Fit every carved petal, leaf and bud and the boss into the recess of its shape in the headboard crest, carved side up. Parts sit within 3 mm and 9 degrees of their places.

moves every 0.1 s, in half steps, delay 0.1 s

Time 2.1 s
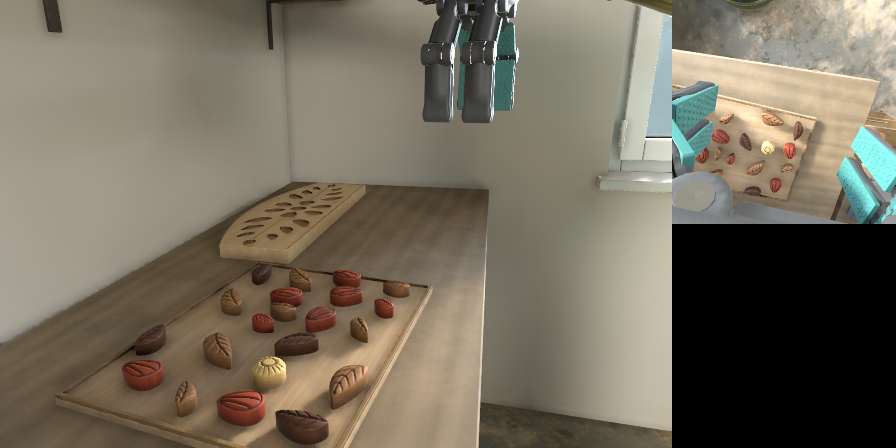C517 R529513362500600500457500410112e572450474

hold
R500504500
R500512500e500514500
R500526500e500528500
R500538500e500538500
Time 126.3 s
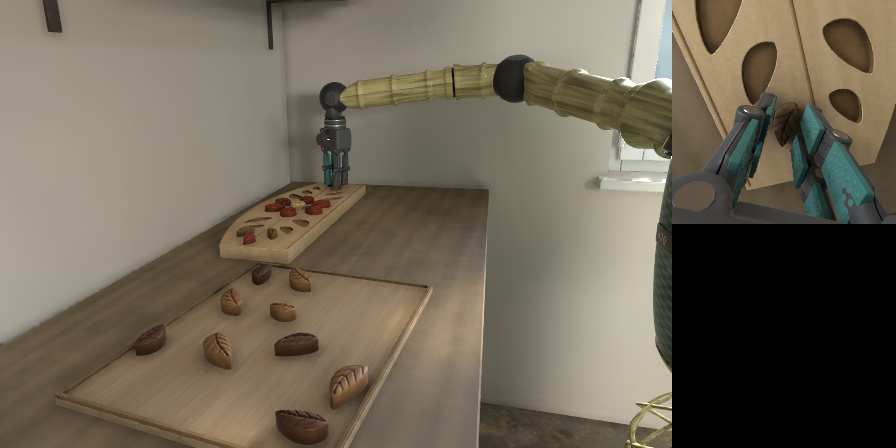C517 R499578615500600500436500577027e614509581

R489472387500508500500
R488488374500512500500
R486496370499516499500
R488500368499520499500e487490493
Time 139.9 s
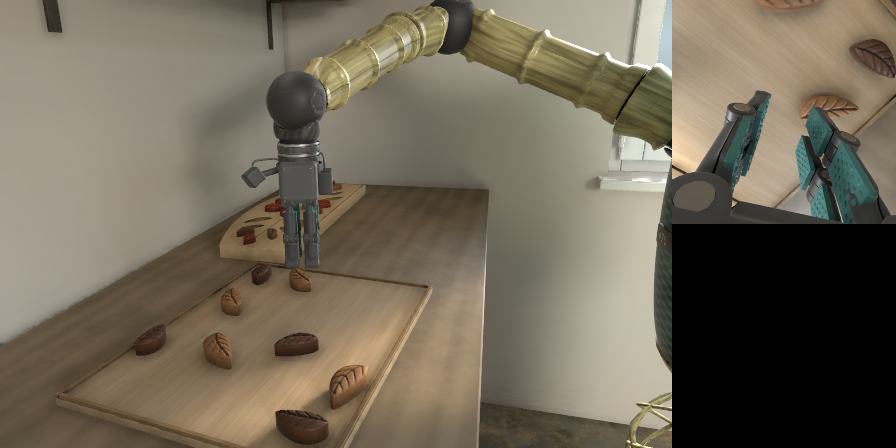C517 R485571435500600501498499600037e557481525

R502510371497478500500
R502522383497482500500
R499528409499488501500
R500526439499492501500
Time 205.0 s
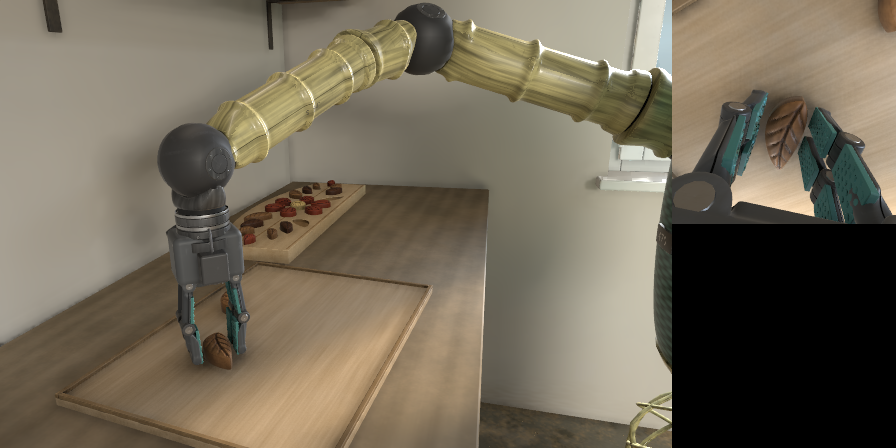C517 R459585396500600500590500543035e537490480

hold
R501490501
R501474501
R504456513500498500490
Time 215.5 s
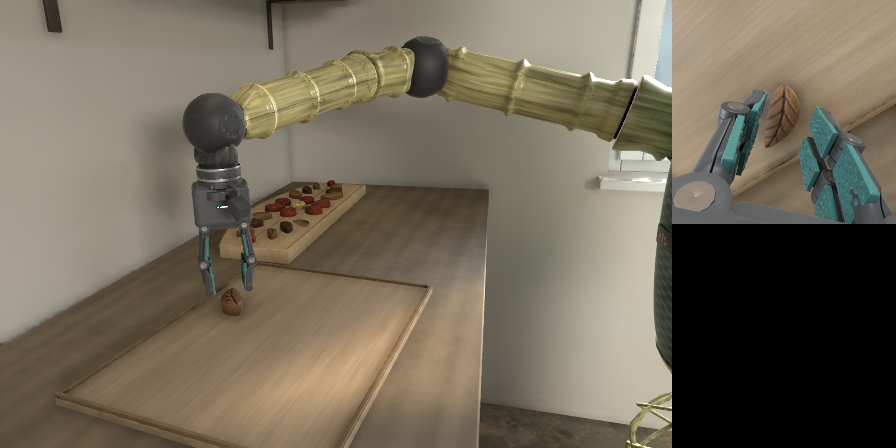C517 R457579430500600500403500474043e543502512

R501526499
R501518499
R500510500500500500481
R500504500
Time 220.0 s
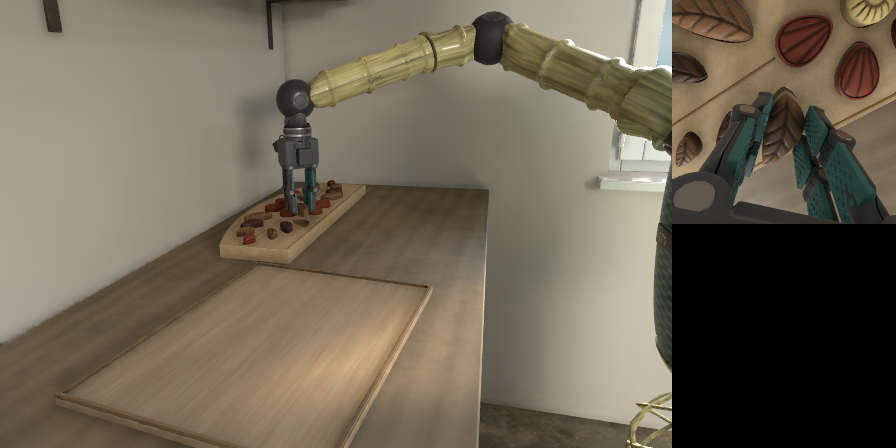C517 R478576534500600500591500541031e591486562

R500500497
hold
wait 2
R500508497
R500520494e496514504
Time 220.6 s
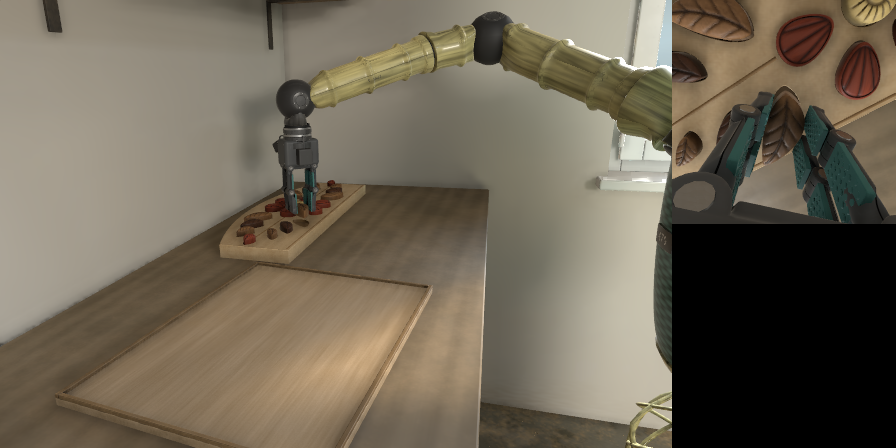C517 R478576534500600500591500541031e590486562

R500524494
R500522500
R500514500
R499506501
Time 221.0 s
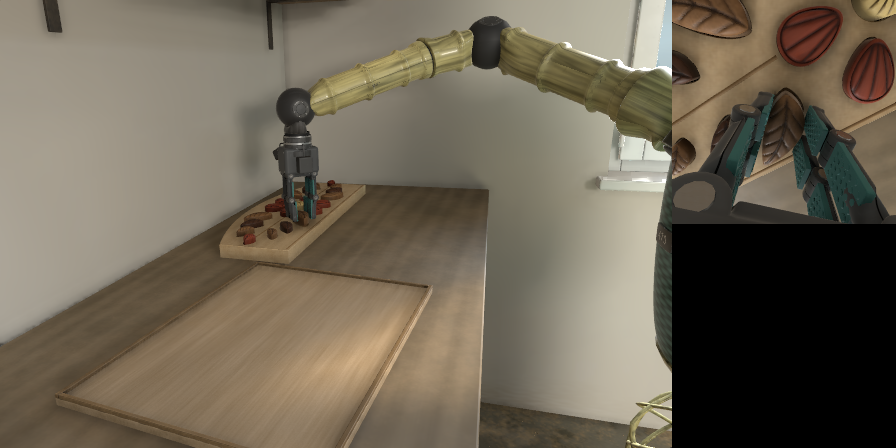C517 R478580533500600500591500541031e589489563

R499502499
R500502494
R503502494
R504502499
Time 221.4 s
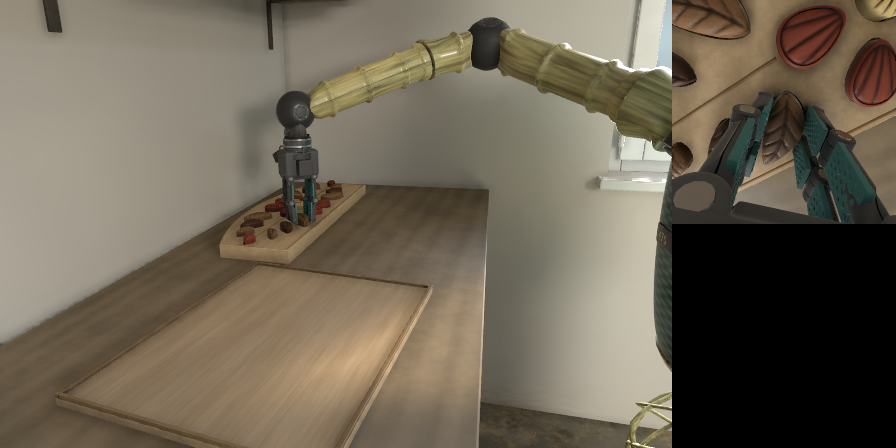C517 R478582533500600500591500541031e589489563

R501504499
R500506500
R499504499
hold
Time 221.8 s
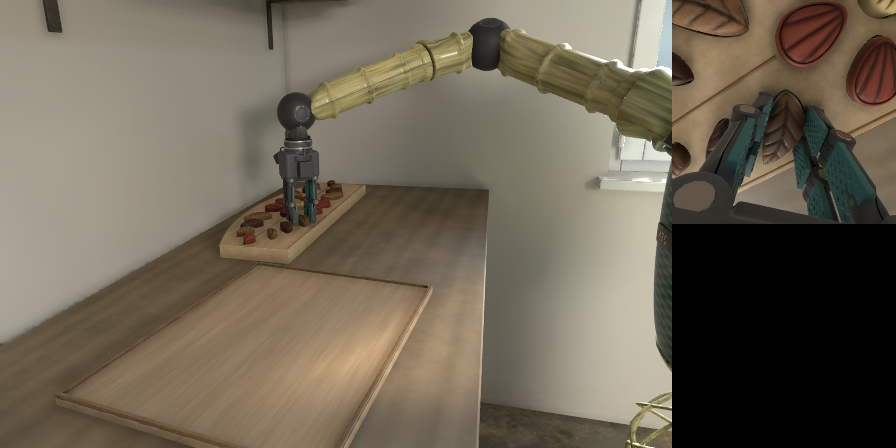C517 R478582533500600500591500541031e589490563

hold
R500502500500500500510
R500502500500500500506
hold
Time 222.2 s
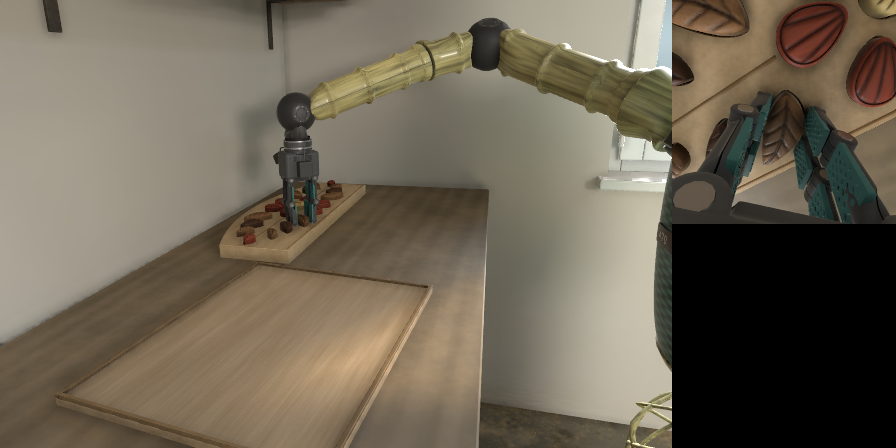C517 R478583533500600500591500541038e589490563

hold
R500492497
R500476497
R503452497500500500540
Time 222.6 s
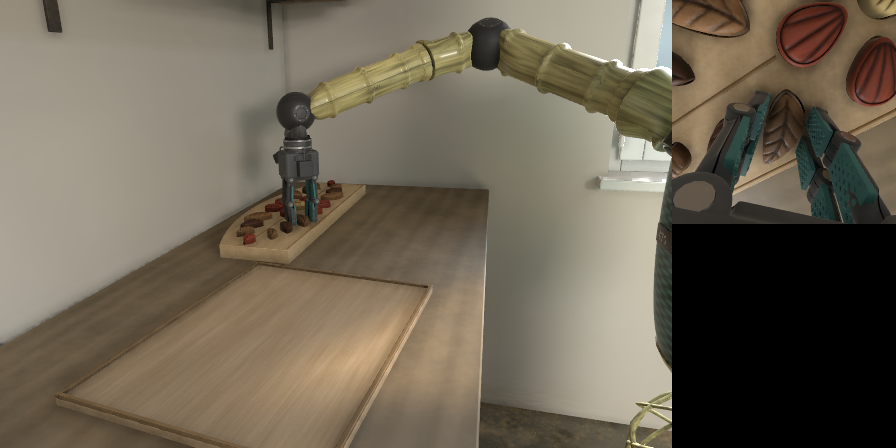C517 R478581533500600500591500541037e589489563

R510426493500500500540
R523408484500500500540
R540398470500500500540
R552406462500500500535
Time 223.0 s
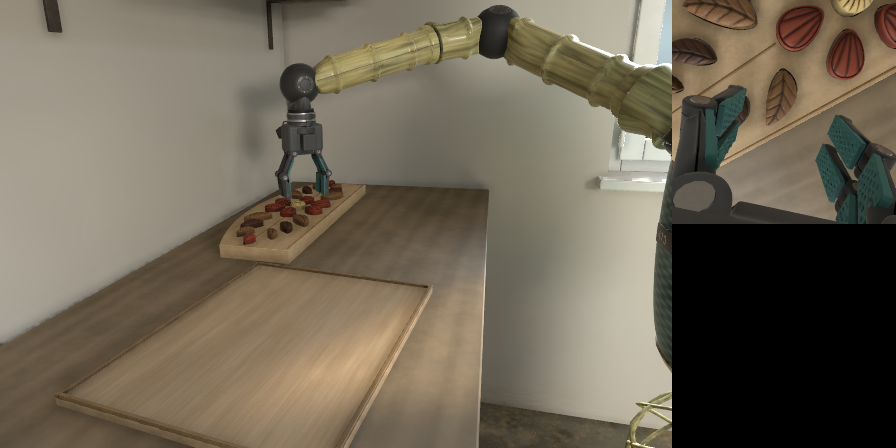C517 R482565531500600500591500541084e594483563

R556422460
R548442466
R535462475
R520480486
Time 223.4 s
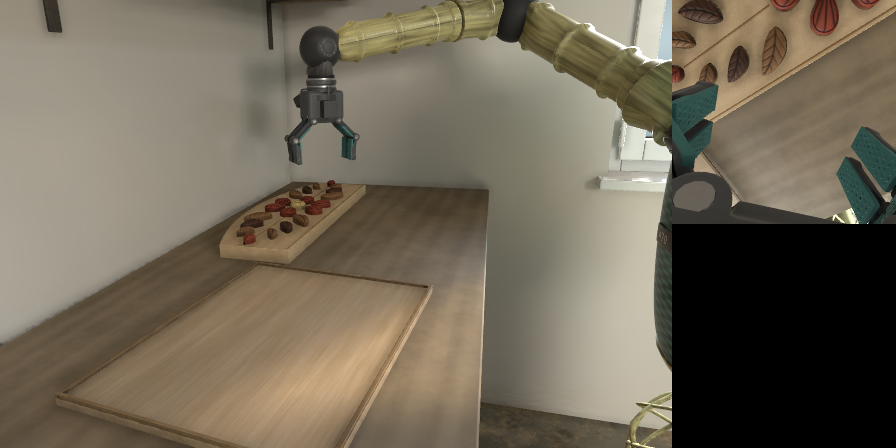C517 R492549523499600500591501541112e604474564

R509494495
hold
hold
hold
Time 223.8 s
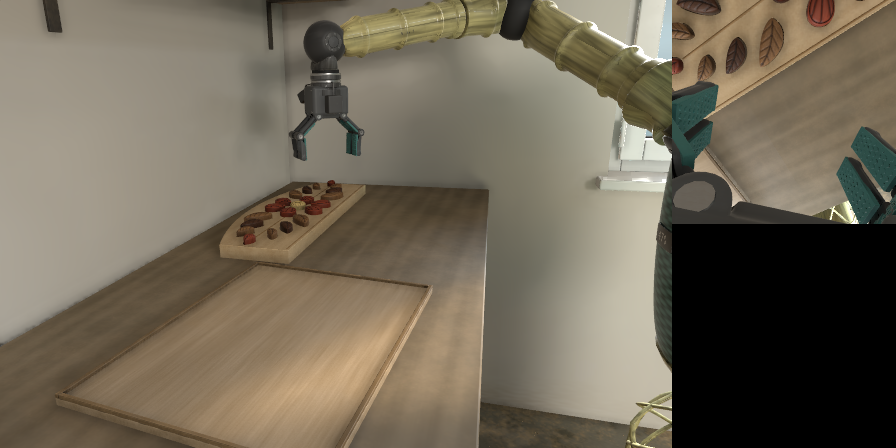C517 R494547522500600500591500541112e606473565

hold
hold
hold
hold
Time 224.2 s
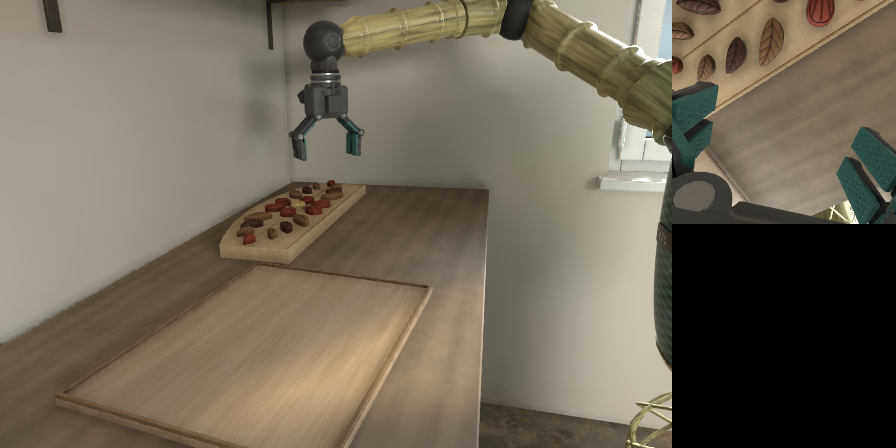C517 R494547522500600500591500541112e606473565

hold
hold
hold
hold
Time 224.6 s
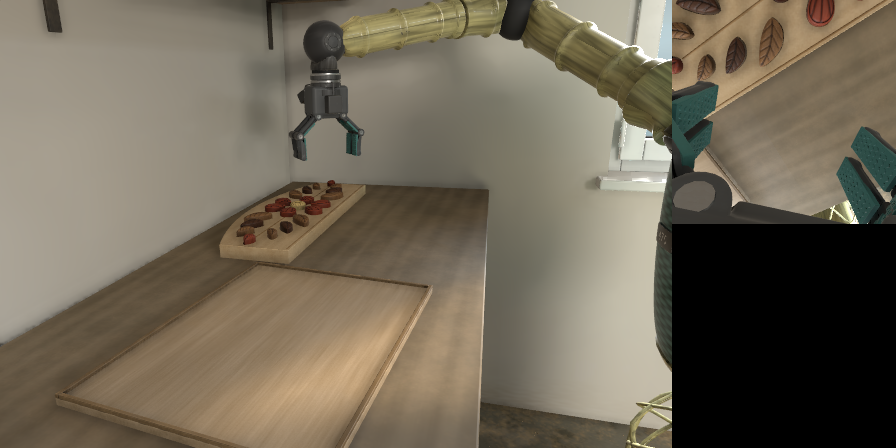C517 R494547522500600500591500541112e606473565

done
